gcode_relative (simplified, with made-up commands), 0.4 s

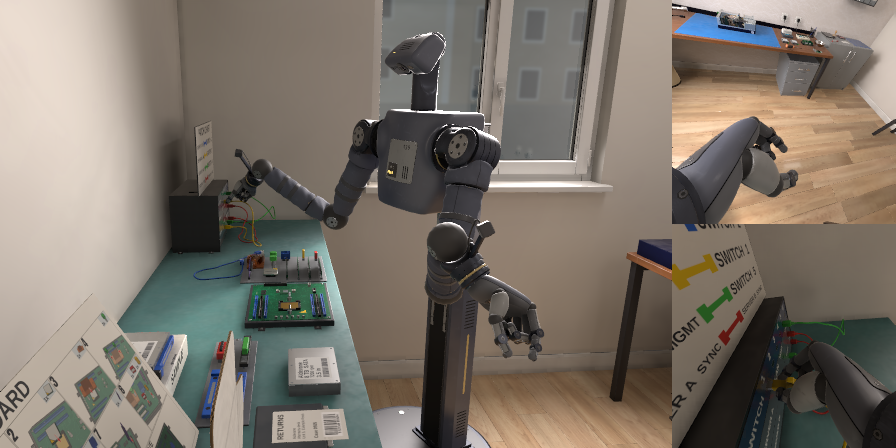R 395 -708 176, 64 -33 -69, -53 -84 -8, 0, tips 11 37 124, 16 59 126, 7 45 63, -10 43 56, -22 42 50. L 337 647 170, 37 62 -70, 92 -34 19, 17, tips 15 -24 124, 15 -69 125, 6 -43 74, -9 -40 65, -22 -39 59. Base. Camera 979 1168 577, -47 -84 -25, -87 49 1

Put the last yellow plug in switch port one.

T1 G91 G1 X6.8 Y-1.4 Z0.6 A0.0 B0.0 C0.0 S0.4
T2 G91 G1 X0.0 Y0.0 Z0.0 A0.0 B0.0 C0.0 S16.8
